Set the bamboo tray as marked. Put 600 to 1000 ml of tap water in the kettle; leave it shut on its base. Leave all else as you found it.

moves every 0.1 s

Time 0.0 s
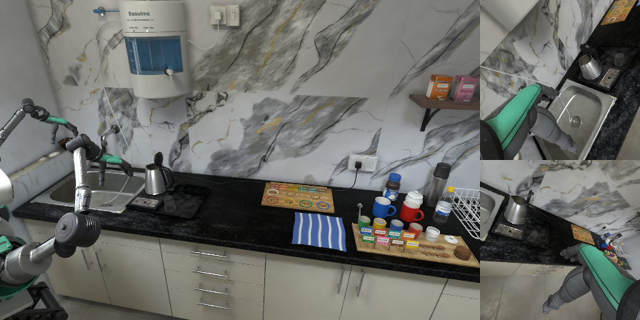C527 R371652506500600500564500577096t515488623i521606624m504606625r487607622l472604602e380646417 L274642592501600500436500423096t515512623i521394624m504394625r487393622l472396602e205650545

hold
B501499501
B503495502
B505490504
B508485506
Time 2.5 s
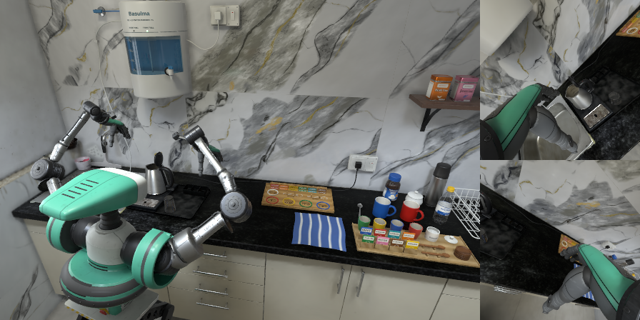C527 R469652529500600500539500592096t515488623i521606624m504606625r487607622l472604602e503646446 L352642583501600500461500408096t515512623i521394624m504394625r487393622l472396602e299650518

B540433527
B539434526
B539436525
B538437525
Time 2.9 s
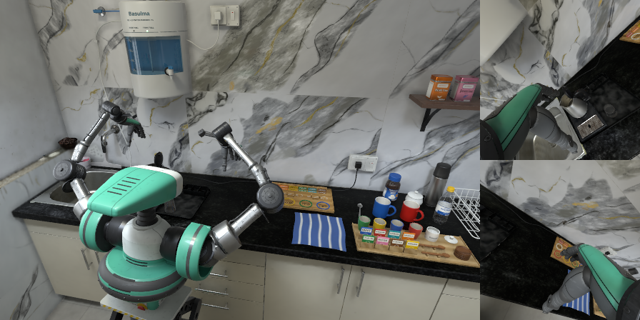C527 R492652539500600500533500595096t515488623i521606624m504606625r487607622l472604602e533646458 L372642585501600500468500405096t515512623i521394624m504394625r487393622l472396602e323650515

B536440524
B534442523
B532446521
B530449520
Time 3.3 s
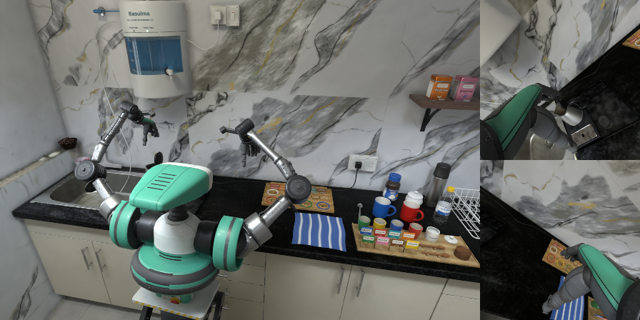C527 R513652549500600500526500596096t515488623i521606624m504606625r487607622l472604602e558646471 L389642587501600500474500403096t515512623i521394624m504394625r487393622l472396602e345650515

B527453519
B525457517
B523462516
B520466513
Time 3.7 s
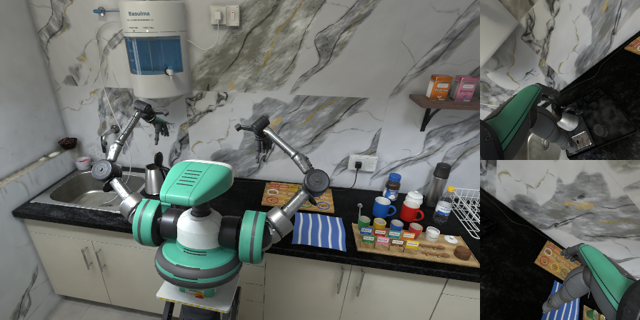C527 R527652558500600500522500598096t515488623i521606624m504606625r487607622l472604602e576646482 L402641590501600500479500402096t515512623i521394624m504394625r487393622l472396602e362650515

B517470512
B514475510
B512480508
B509485506
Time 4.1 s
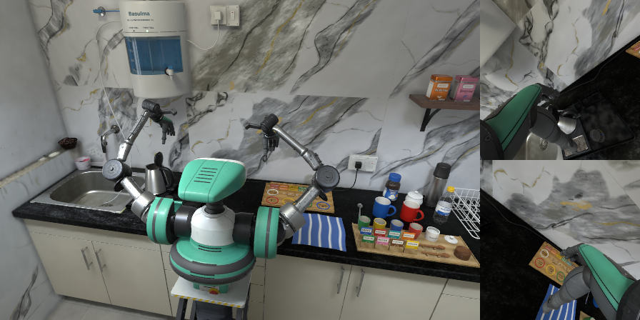C527 R535652563500600500519500598096t515488623i521606624m504606625r487607622l472604602e586646489 L410641591501600500482500402096t515512623i521394624m504394625r487393622l472396602e371650516

B506490504
hold
hold
hold
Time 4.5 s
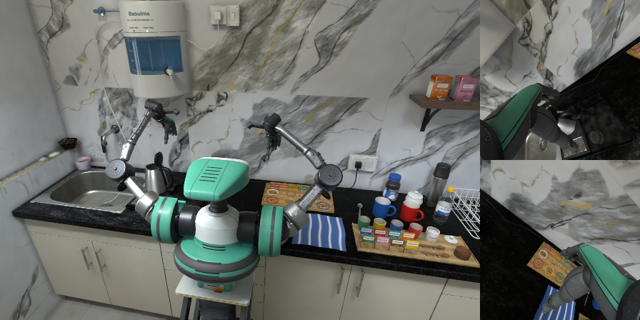C527 R537652565500600500518500598096t515488623i521606624m504606625r487607622l472604602e589646491 L411642592501600500482500402096t515512623i521394624m504394625r487393622l472396602e374650516

hold
hold
hold
hold
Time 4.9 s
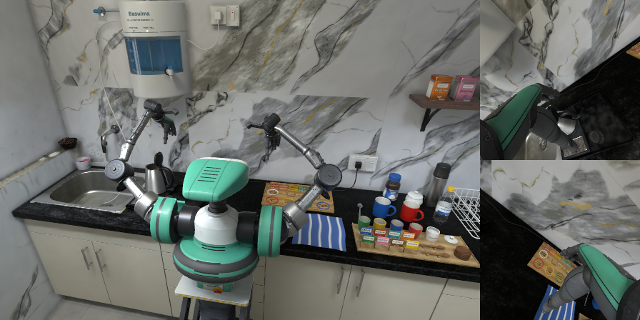C527 R537652565500600500518500598096t515488623i521606624m504606625r487607622l472604602e589646491 L411642592501600500482500402096t515512623i521394624m504394625r487393622l472396602e373650516

hold
hold
hold
R498501500500500502500
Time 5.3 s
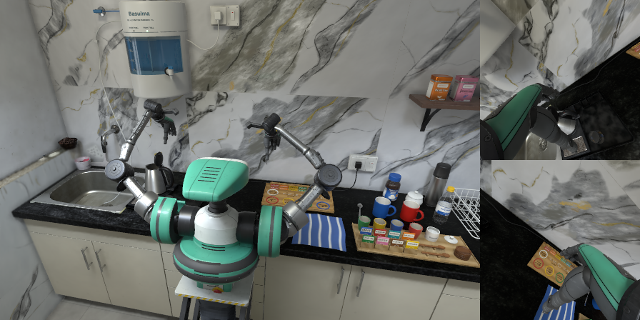C527 R537652564500600500518500598096t515488623i521606624m504606625r487607622l472604602e589646491 L411642592501600500482500402096t515512623i521394624m504394625r487393622l472396602e373650516

R494502502500500505500
R488503503500500509500
R482504503500499513500e502503500
R477505503499499518500e504504498
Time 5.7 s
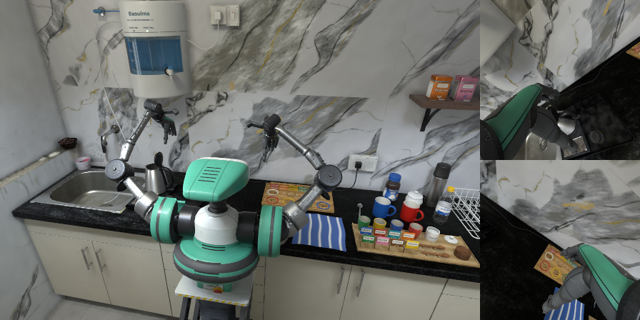C527 R532653566489599500518502598096t515488623i521606624m504606625r487607622l472604602e589647492 L411642592501600500482500402096t515512623i521394624m504394625r487393622l472396602e373650516

R473504503499500523500e504505499
R468503503497502527500e505508500
R464499502496503532500e506510500
R461495502493503536500e506510500
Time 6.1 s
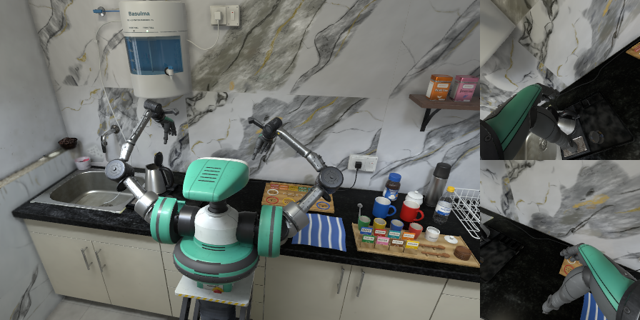C527 R518654567455589497517511598096t515488623i521606624m504606625r487607622l472604602e591649491 L411642592501600500482500402096t515512623i521394624m504394625r487393622l472396602e373650516

R461488501491505541500e507511499
R463482501487507545500e507512499
R467474501483508549500e508513498
R474467504479510552500e508514498
